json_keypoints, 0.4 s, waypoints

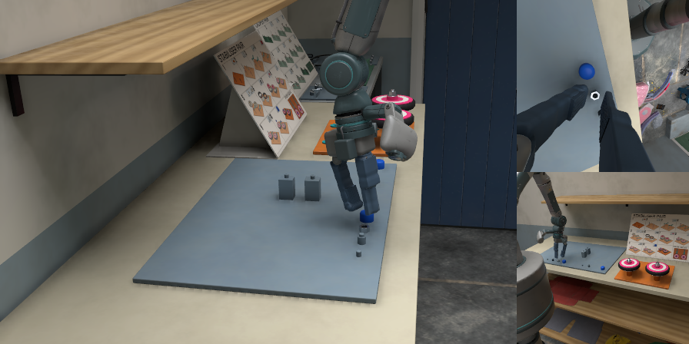R 498 -49 57, -13 19 -97, -58 78 24, 26. Base. Camera 818 1022 536, -10 -93 -34, -99 13 -5
{"arm": {"points": [514.5, -72.5, 174.1, 511.6, -67.0, 52.1, 485.3, -31.4, 62.8]}, "base": [0.0, 0.0, 0.000]}

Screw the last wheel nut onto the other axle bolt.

{"arm": {"points": [520.2, -62.0, 165.5, 516.1, -54.4, 43.7, 487.7, -20.8, 55.2]}, "base": [0.1, 0.2, 0.000]}
